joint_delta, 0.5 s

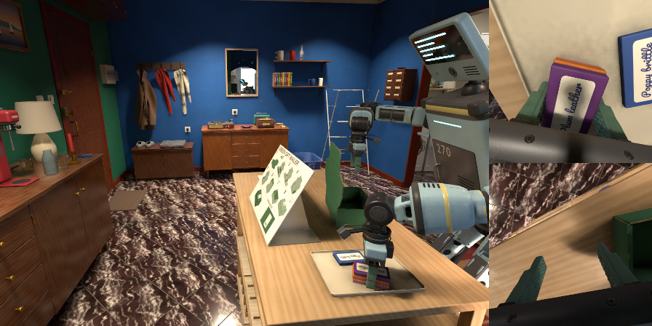R joints 113 51 -99 123 -91 84 -108, 399 -211 970, 0 0 -100, 0 100 0, 70. L joints 86 58 -83 80 -100 76 8, 516 432 837, 0 0 -100, -25 -97 0, 55. Torso joints 463. Base. Camera 786 1101 1351, 12 -95 -28, -99 -12 -1

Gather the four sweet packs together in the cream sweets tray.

R500500500499500500499500 L519495510534498534592491
